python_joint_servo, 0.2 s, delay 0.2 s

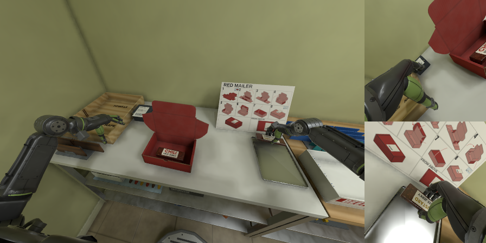R joints 73 50 -83 61 73 -44 17, 645 -395 52, 0 1 -100, 100 -1 0, 47, tips 15 23 124, 21 85 126, 3 85 125, -13 81 121, -27 81 109. L joints -2 52 26 112 70 -70 -13, 451 418 153, 25 -8 -97, -92 29 -26, 96, tips 15 12 123, 21 -104 125, 4 -106 126, -13 -106 121, -28 -103 103. Torso joints 453. Base. Camera 106 15 580, 74 14 -66, 18 -98 0
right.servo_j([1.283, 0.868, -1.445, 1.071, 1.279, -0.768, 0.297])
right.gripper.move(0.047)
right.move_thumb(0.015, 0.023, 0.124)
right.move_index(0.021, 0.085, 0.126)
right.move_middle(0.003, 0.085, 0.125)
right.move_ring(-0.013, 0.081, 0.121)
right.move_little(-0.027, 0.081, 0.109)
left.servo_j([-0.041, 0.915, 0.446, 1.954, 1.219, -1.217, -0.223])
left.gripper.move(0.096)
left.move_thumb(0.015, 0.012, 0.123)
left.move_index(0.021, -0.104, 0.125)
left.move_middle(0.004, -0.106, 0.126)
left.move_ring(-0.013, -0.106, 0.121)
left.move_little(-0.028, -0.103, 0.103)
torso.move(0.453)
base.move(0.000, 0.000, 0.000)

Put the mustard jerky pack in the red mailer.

right.servo_j([1.311, 0.880, -1.434, 1.093, 1.282, -0.812, 0.299])
right.gripper.move(0.032)
right.move_thumb(0.018, 0.044, 0.118)
right.move_index(0.021, 0.069, 0.124)
right.move_middle(0.004, 0.080, 0.125)
right.move_ring(-0.013, 0.079, 0.121)
right.move_little(-0.027, 0.082, 0.109)
left.servo_j([-0.040, 0.914, 0.445, 1.953, 1.219, -1.217, -0.224])
left.move_thumb(0.015, 0.012, 0.124)
left.move_index(0.021, -0.106, 0.124)
left.move_ring(-0.013, -0.106, 0.122)
left.move_little(-0.028, -0.105, 0.103)
